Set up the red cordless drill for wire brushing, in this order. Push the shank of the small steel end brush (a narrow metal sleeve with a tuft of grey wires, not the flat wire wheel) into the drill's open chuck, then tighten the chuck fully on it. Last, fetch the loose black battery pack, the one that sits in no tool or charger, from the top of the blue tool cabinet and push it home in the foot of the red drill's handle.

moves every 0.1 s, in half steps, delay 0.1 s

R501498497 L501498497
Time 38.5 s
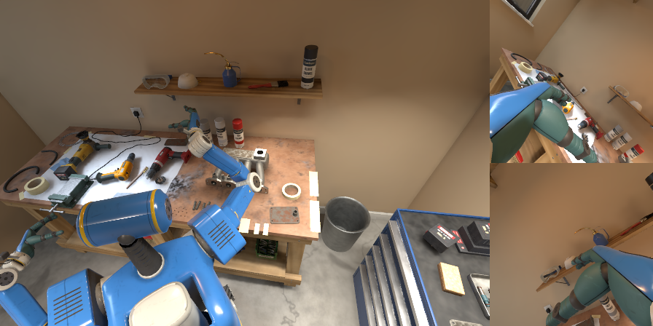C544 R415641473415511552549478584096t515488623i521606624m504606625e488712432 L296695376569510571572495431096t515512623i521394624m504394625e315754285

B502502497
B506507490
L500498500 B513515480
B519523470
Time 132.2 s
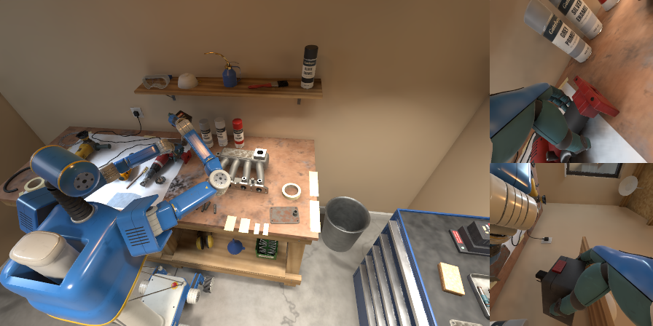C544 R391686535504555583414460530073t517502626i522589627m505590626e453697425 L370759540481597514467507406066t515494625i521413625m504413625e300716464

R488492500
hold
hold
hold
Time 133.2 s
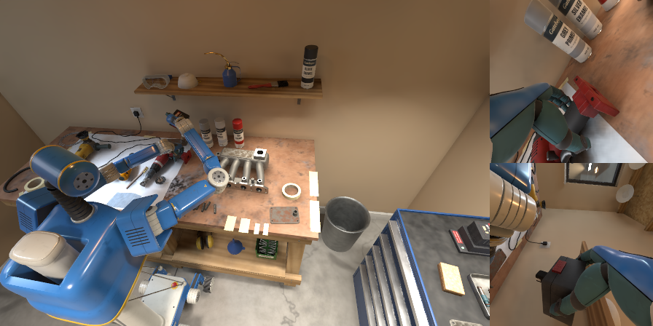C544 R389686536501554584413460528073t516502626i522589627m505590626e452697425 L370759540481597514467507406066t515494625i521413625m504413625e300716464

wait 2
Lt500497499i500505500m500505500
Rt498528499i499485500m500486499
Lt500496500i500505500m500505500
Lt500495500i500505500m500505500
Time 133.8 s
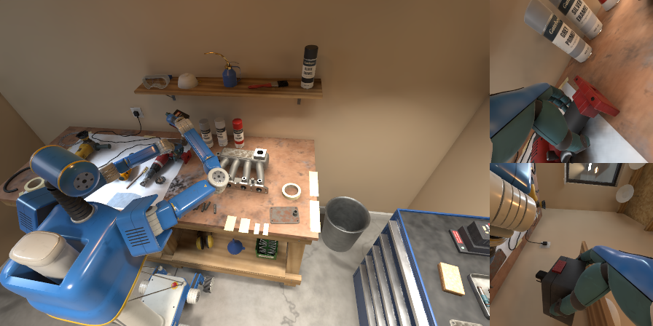C544 R389686536501554584413460528073t516501626i521589627m505590626e452697425 L370759540481597514467507406058t516491624i521417625m504418625e300716465

Rt498527499i499486500m500487498 Lt499495500i500505500m500505500
Lt499496500i500505500m500505500
Lt500496500i500505500m500505500
Lt500496500i500505500m500505500
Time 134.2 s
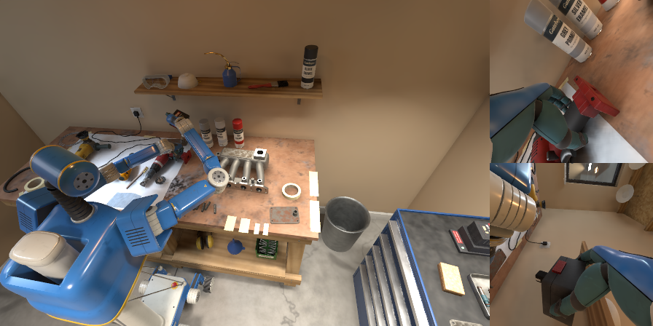C544 R389686536501554584413460528073t516501625i521589627m505590626e452697425 L370759540481597514467507406047t515486624i521423625m504424625e300716465

Lt500496500i501500500m500505500
Lt500496500i500499500m500502500
Lt500496500i500499500m500499500
Lt500495499i500505499m500502499
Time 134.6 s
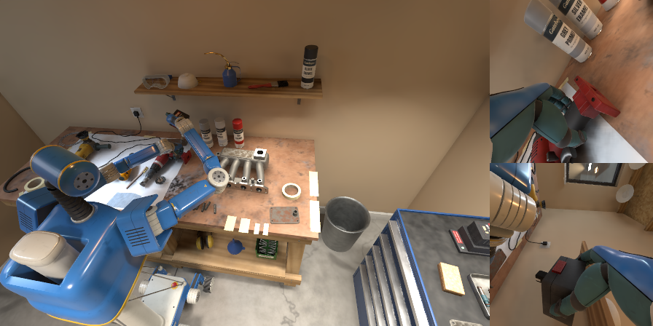C544 R389686536501554584413460528073t516501625i521589627m505590626e452697425 L370759540481597514467507406042t515482624i521423626m504426626e300716465

Lt501484497i500513498m500507498
Lt502473493i499519496m500512497
Lt502471491i499520495m501512496
Lt503469491i499520495m501512497
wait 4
L495492496500500496500
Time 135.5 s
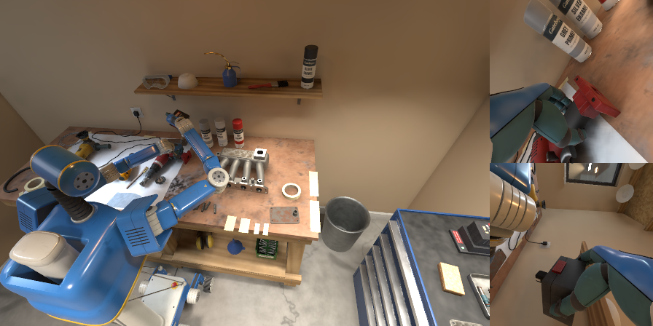C544 R389686536501554584413460528073t516501625i521589627m505590626e452697425 L370759540480597514467507406037t515480624i521427625m504428625e300716464

L493486497497500490500
L490480499494502485500
L487474501491502480500
L484474500491502477500
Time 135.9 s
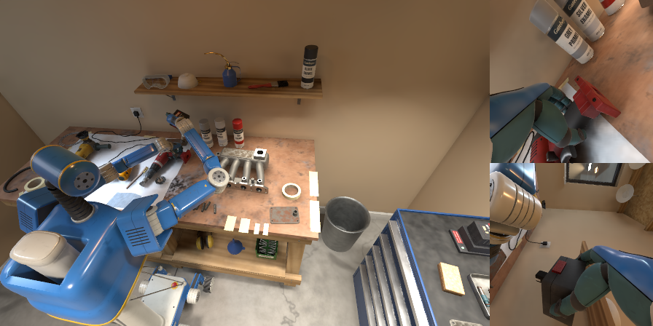C544 R390686536501554584413460528073t516501625i521589627m505590626e452697425 L369757541490599509467505406037t516480624i521427625m504429625e296717465

L484472500490502476500
L483472503487502475500
L481470504486500473500
L480472505485500471500
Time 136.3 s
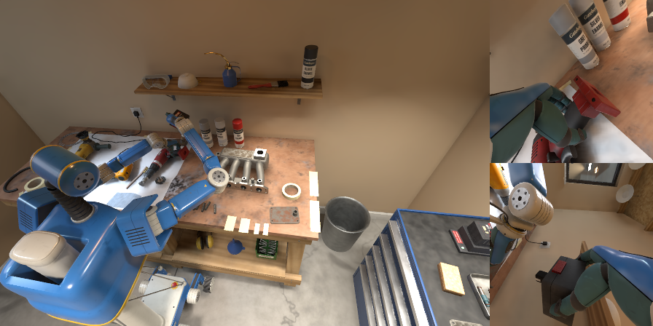C544 R389686536501554584413460528073t516501625i521589627m505590626e452697425 L366753542507600501467503406037t516480624i521427625m504429625e290718465

L477470504484500470500
L474470506486502469500
L472470507486500469500
L470472508485500467500
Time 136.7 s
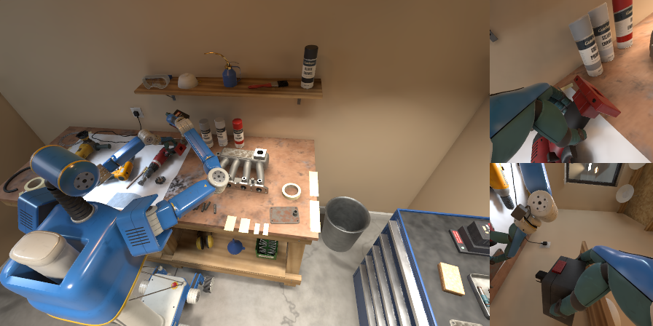C544 R389686536501554584413460528073t516501625i521589627m505590626e452697425 L363748543529595491467501406037t516481624i521428625m504429625e284720465

L469472507485500467500
L469474507488500468500t501468490
L467476508491500468500
L467478508489500469500
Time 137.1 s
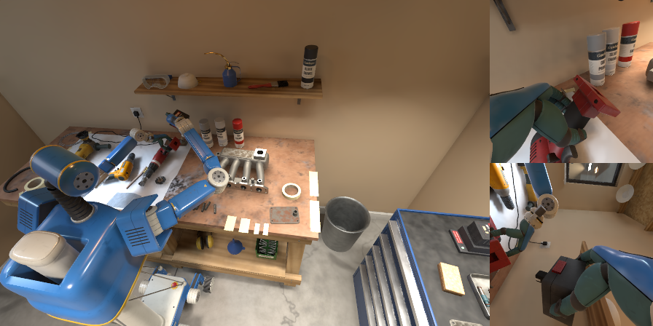C544 R389686536501554584413460528073t516501625i521589627m505590626e452697425 L358743545550585483467500406036t516480624i521429625m504429625e280723463

L467478508489500469500
R485496498 L467480508489500469500
R463502504 L469482507491502473500
R438508509503500501500 L473486505492502475500
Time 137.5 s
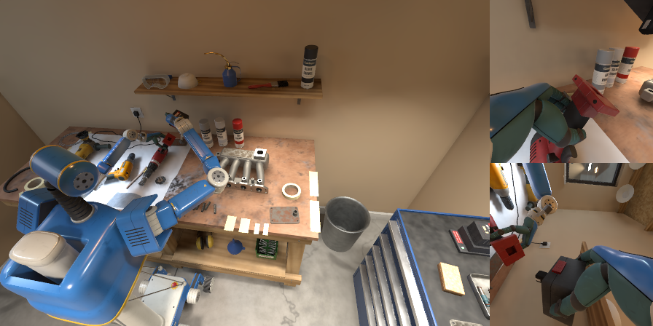C544 R385687537501554584413459528073t516501625i521589627m505590626e451698427 L351739547568570476467499406035t515479624i521429625m504429625e277725462

R421512512 L475486505493500476500
R417516512t499526499m500488499 L477488504494500478500
R423518511504502500500 L478488502494500482500
R437524507 L483488499496500486500
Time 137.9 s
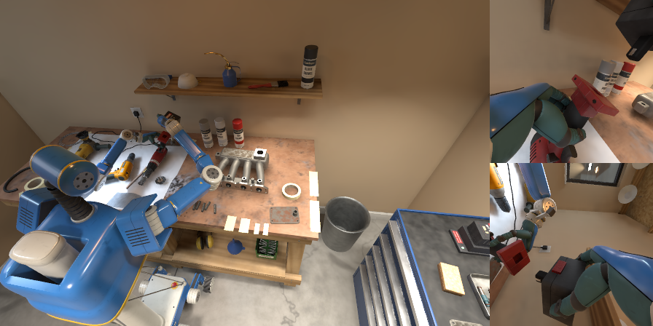C544 R371691540501553585413459527073t516501625i521589627m505590626e442702434 L348738549576559473467499406035t515479624i521429625m504429625e277726461

R455532503
R473530502
R483528499 L501494495
R489516497
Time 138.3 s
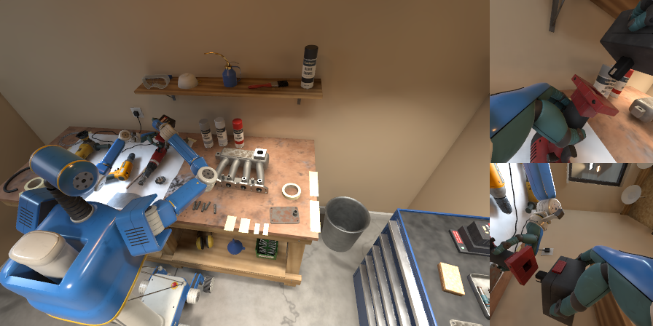C544 R364699542502553585413459528073t516501625i521589627m505589626e436707436 L347737549578556472467500406035t515479624i521429625m504429625e276726461

R494504494
hold
hold
hold
hold
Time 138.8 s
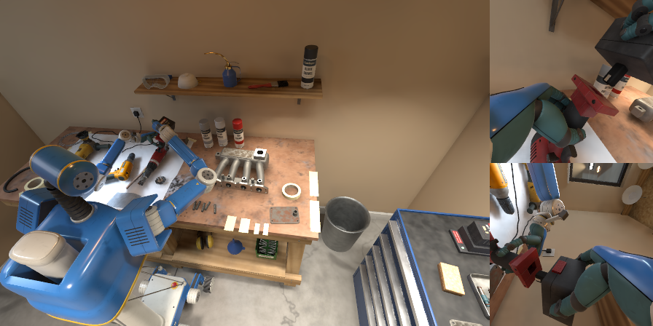C544 R363700542502553585413459528073t516501625i521589627m505589626e436709437 L347737549578556472467499406035t515479624i521429625m504429625e277726461

hold
hold
R501492495 L500494493
R503492493 L502494492
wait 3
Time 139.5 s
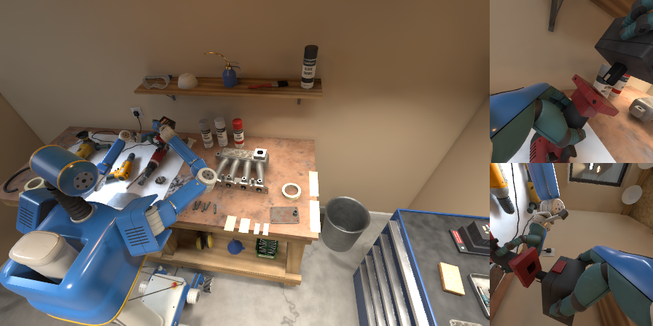C544 R364700542502553585413459528073t516501625i521589627m505589626e436708436 L347738549578556472467500406035t515479624i521429625m504429625e276726461

R494494494503496498500
R490496492505492497500
R489498493507492496500
R489498493508492498500 L500492496
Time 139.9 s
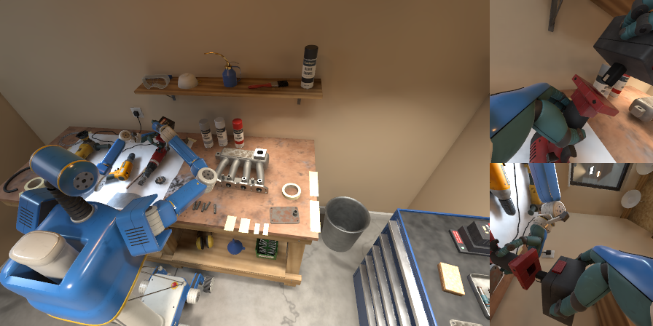C544 R362701542499550586412459523073t516501625i521589627m505589626e437708436 L347738549578556472467500406035t515479624i521429625m504429625e276726461

R489498493508492498500
R490500494508492498500
R490502494505492497500
R492506495
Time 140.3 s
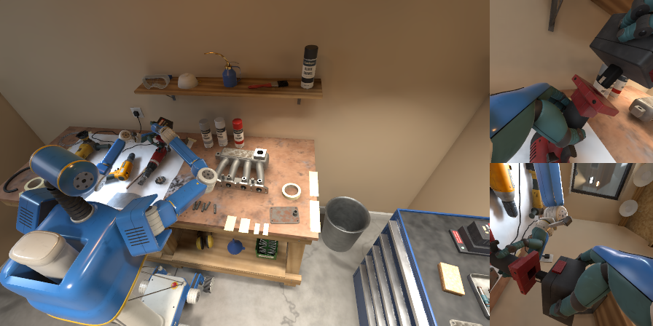C544 R360702542495546588410460516073t516501625i521589627m505589626e437708436 L347737549578556472467499406035t515479624i521429625m504429625e277726461

R494500494502498499500 Lt503470491i500517496m500512496
hold
hold
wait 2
R500494493503500501500
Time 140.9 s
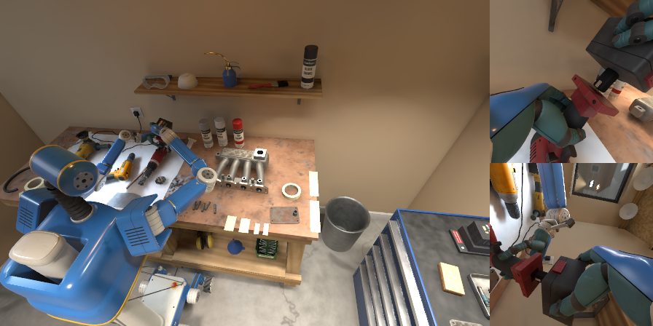C544 R359703542495546589409460515073t516501625i521589627m505589626e437708436 L347737549578556472467500406035t515479624i521429625m504429625e277726461

R500496493
R499498494503500501500
R497498495
R497500495
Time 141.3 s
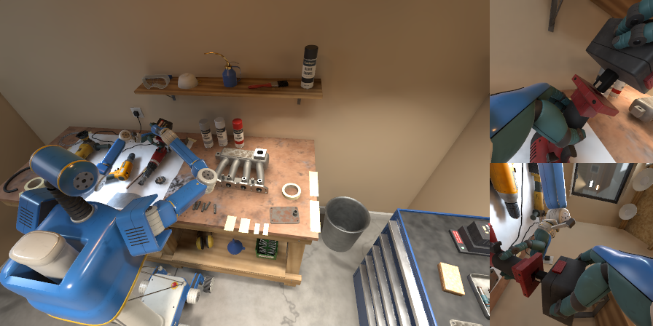C544 R359704542494545589410460514073t516501625i521589627m505589626e437709436 L347737549578556472467500406035t515479624i521429625m504429625e277726461

R497500495
R495502496
R494504494
R494508494
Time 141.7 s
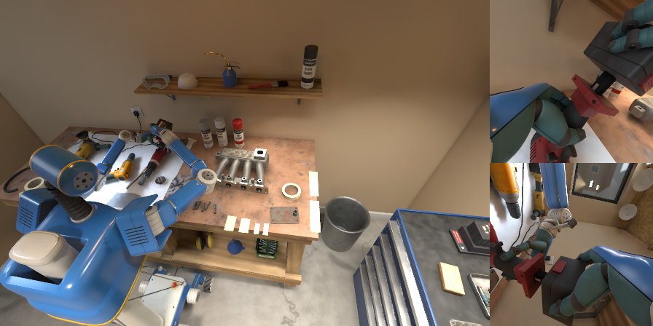C544 R358705543494545589410460514073t516501625i521589627m505589626e436710436 L347737549578556472467500406035t515479624i521429625m504429625e277726461

R493508497
R493508497
R493508497
R493510497
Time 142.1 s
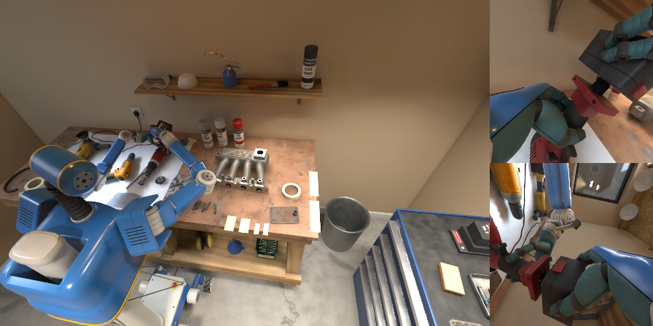C544 R357708543494545589410460515073t516501625i521589627m505589626e435712436 L347737549578556472467500406035t515479624i521429625m504429625e277726461

R493510497
R493506497
R495502496
hold
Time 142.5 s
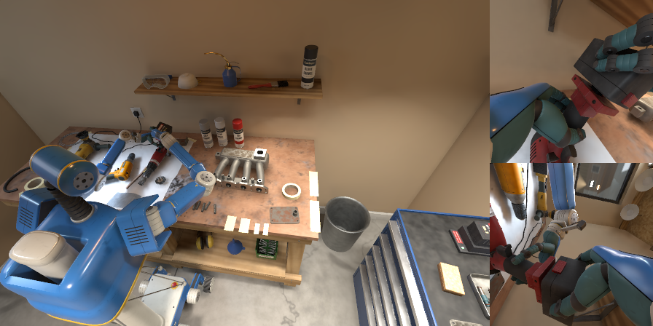C544 R356711544494545589410460514073t516501625i521589627m505589626e433714436 L347737549578556472467500406035t515479624i521429625m504429625e277726461

hold
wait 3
R499494494t501543495i499476498m499482497
R499496494t502554490i499468496m500478496
R497500495t503556488i499466495m500476496
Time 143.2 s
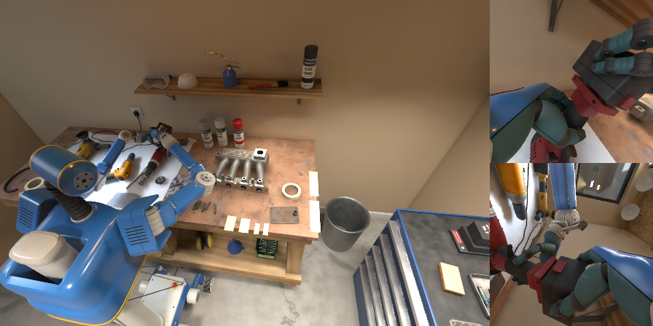C544 R355712544494545589410460514072t516501625i521588627m504589626e433714436 L347737549578556472467500406035t515479624i521429625m504429625e277726461

R497500495t502556487
R497500495
R495504496
R493508497
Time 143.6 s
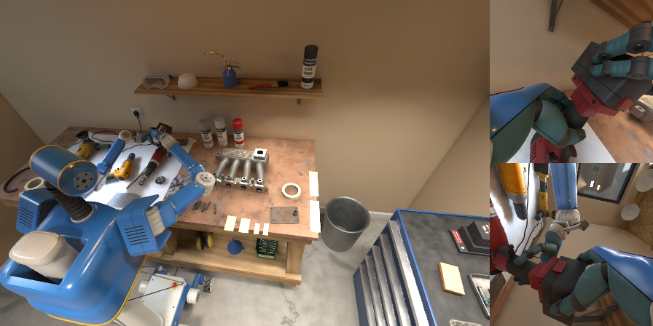C544 R355713544494545589410460514072t515502625i521588627m504589627e433715436 L347737549578556472467500406035t515479624i521429625m504429625e277726461

R493510497
R491514496
R491518496
R491520496
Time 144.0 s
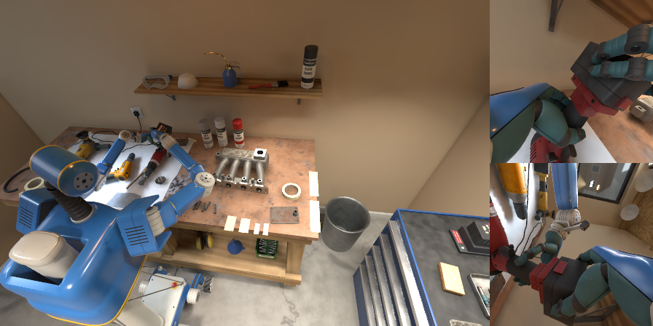C544 R355713544494544590410459514072t513502625i521588627m504589627e432716436 L347738549578556472467499406034t515478624i521429625m504429625e277726461

R489522497
R489522497t508556487m501476495
R489524497
hold
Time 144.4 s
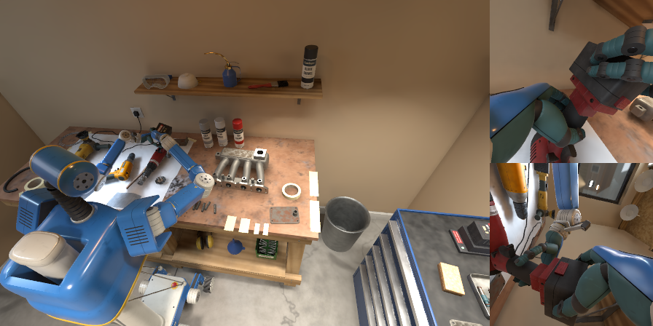C544 R354714545494543590410459514072t511502625i520588627m503589627e431717437 L347738549578557472467499406034t515478624i521429625m504429625e277726461

R490524494
hold
Rt508559486i500465494m501478495
hold
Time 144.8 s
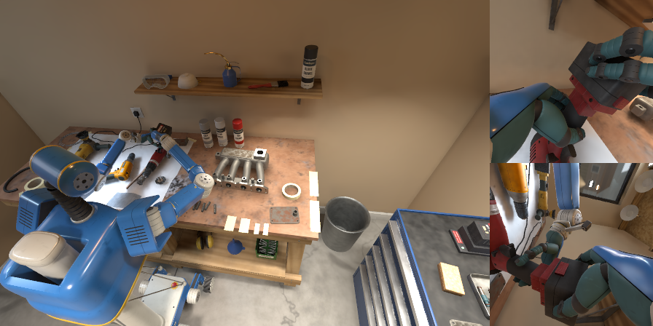C544 R354715545494543590410459514072t509502625i519588626m502590626e431717436 L347738549577557472467498406034t514478624i521429625m504429625e277726461

R491520496
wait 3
R492522495
R491524496
R491526496
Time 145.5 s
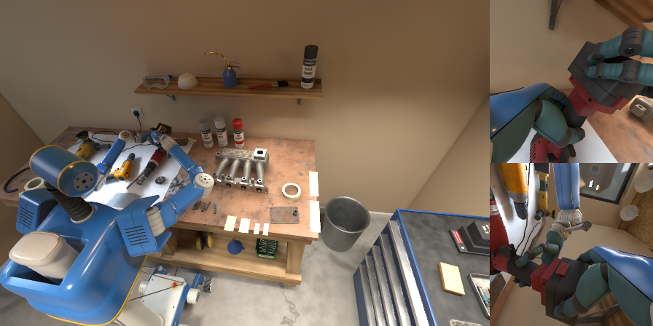C544 R354715545494543590410459514072t509502624i519588626m502590626e431717437 L347738549577557472467498406034t514477624i521429625m504429625e277726461

R491528496 Lt504473492i500517495
R491530496
R491532496
R491534496
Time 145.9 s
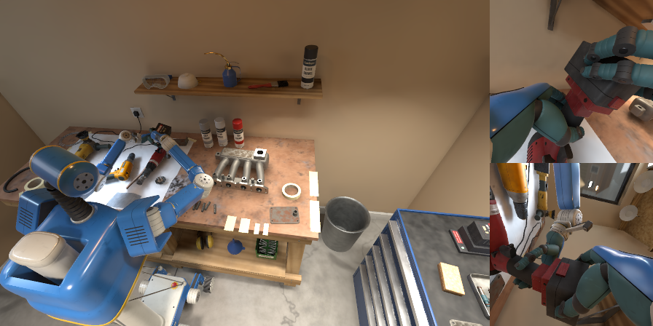C544 R353715545494543590410458514072t507503624i519589626m502591626e430718437 L348738548578556472467499406029t515475624i521431625m504431625e277726461

R491534496
R493534497
Lt504473491i500517496m500511497
R496530498495502496500
